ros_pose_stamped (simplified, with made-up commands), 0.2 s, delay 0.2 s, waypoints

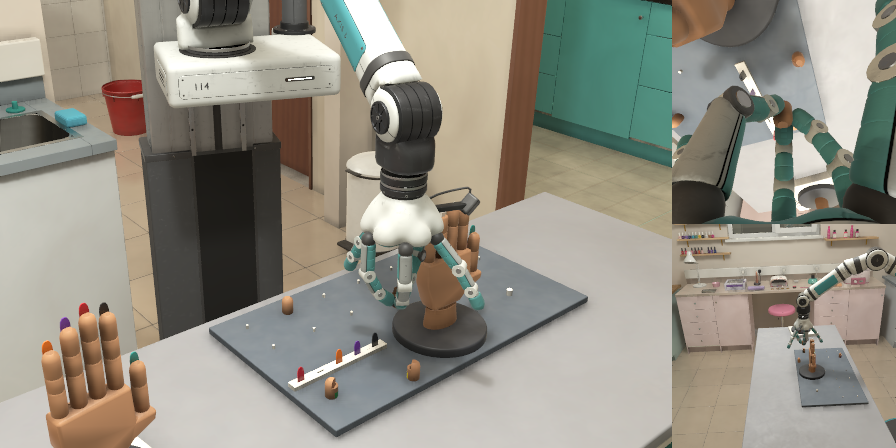R 718 111 141, 1 0 -100, 61 -79 0, 11, tips 0 -13 145, 99 -32 140, 8 10 146, -8 11 146, -98 -32 141. Base. Camera 1578 -270 685, -86 29 -43, 32 95 1
pose: {position: {x: 0.7178, y: 0.1105, z: 0.1406}, orientation: {x: 0.946, y: 0.324, z: 0.005, w: 0.001}}
gripper: {position: 0.0110}
thumb: {thumb_x: 0.0000, thumb_y: -0.0134, thumb_z: 0.1453}
index: {index_x: 0.0992, index_y: -0.0322, index_z: 0.1398}
middle: {middle_x: 0.0084, middle_y: 0.0100, middle_z: 0.1460}
ring: {ring_x: -0.0083, ring_y: 0.0113, ring_z: 0.1459}
little: {little_x: -0.0980, little_y: -0.0316, little_z: 0.1408}
base: {forward: 0.0000, left: 0.0000, turn_left: 0.000}

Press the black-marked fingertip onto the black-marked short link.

pose: {position: {x: 0.6815, y: 0.1501, z: 0.2233}, orientation: {x: 0.999, y: -0.048, z: 0.001, w: -0.002}}
gripper: {position: 0.0221}
thumb: {thumb_x: 0.0000, thumb_y: 0.0197, thumb_z: 0.1173}
index: {index_x: 0.0914, index_y: -0.0300, index_z: 0.1442}
middle: {middle_x: -0.0126, middle_y: -0.0151, middle_z: 0.1211}
ring: {ring_x: 0.0107, ring_y: -0.0147, ring_z: 0.1209}
little: {little_x: -0.0939, little_y: -0.0309, little_z: 0.1433}
base: {forward: 0.0000, left: -0.0001, turn_left: 0.000}
